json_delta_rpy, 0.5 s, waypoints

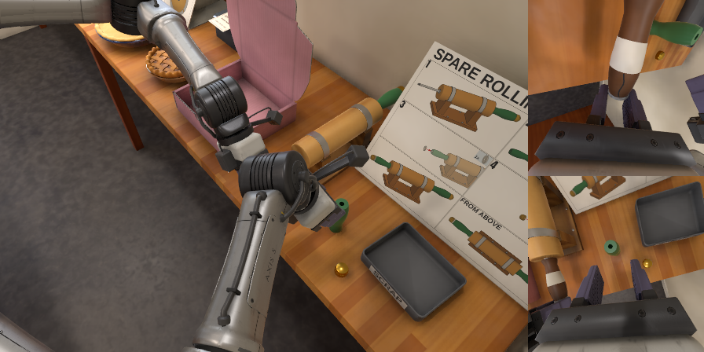R 581 -271 138, 57 7 -82, 12 -99 0, 44. L 509 -149 85, 15 -55 -82, 21 -79 57, 26. Base. Camera 360 -553 683, 22 56 -80, 92 -40 -2

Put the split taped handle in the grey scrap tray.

{"right": {"grip": 0.58}, "left": {"position": {"x": -20.5, "y": -2.0, "z": 2.0}, "rotation": {"roll": -0.2, "pitch": 0.3, "yaw": 0.6}, "grip": 0.25}, "base": {"forward": -0.2, "left": 0.7, "turn_left": 0.0}}
